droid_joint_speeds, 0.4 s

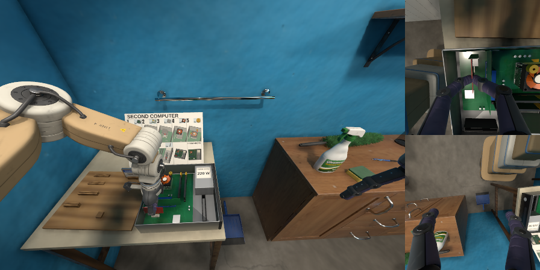R joints 158 49 -133 122 -82 39 59, 299 -365 1109, 0 0 -100, 0 100 0, 126, tips 0 -74 146, 0 74 147. L joints 103 19 -122 111 -67 5 8, 326 217 865, -7 12 -99, 99 16 -5, 0, tips 0 6 145, 0 -6 146. Torso joints 510. Base. Camera 107 9 1393, 79 9 -61, 11 -99 0

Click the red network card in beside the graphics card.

[0.00, 0.00, 0.00, 0.00, 0.00, 0.00, 0.00, 0.00, 0.000, 0.000, 0.000, 0.000, 0.000, 0.000, 0.00, 0.02, 0.00, 0.01, 0.00, -0.01, -0.01, 1.00, 0.000, 0.000, 0.000, 0.000, 0.000, 0.000, 0.000, 0.000, 0.000, 0.000]
